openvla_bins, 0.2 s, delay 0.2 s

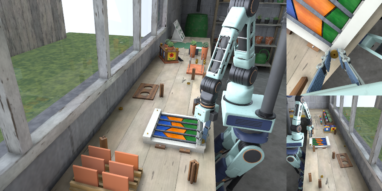R 281 207 1061, -2 90 44, 81 -25 53, 25. Base. Camera 708, 1 -90 -43

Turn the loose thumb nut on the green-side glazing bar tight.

128 128 128 127 205 165 33 128 128 128
